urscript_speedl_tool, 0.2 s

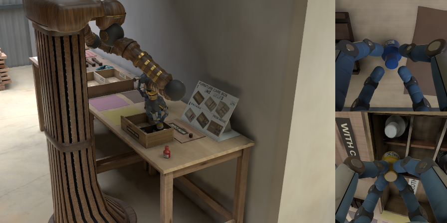R -47 1069 2412, 16 95 26, -97 10 23, 18, tips 0 -19 178, 19 0 179, 0 19 179, -20 0 179. L -145 1127 3004, 0 100 0, -98 0 21, 44, tips 0 32 179, 32 0 179, 0 -32 179, -32 0 179. Base. Camera 2045, 0 39 92, 100 -1 0

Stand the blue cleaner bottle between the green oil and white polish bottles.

speedl(in_tool([0.005, 0.001, 0.012, 0.00, 0.00, 0.00]), a=5) # right
rq_move(251) # right
set_thumb([0.000, 0.000, 0.000]) # right
set_index([0.000, 0.000, 0.000]) # right
set_middle([0.000, 0.000, 0.000]) # right
set_ring([0.000, 0.000, 0.000]) # right
speedl(in_tool([-0.002, 0.003, 0.010, 0.00, 0.00, 0.00]), a=5) # left
rq_move(197) # left
set_thumb([0.000, 0.000, 0.000]) # left
set_index([0.000, 0.000, 0.000]) # left
set_middle([0.000, 0.000, 0.000]) # left
set_ring([0.000, 0.000, 0.000]) # left
set_base([0.000, 0.000, 0.00])
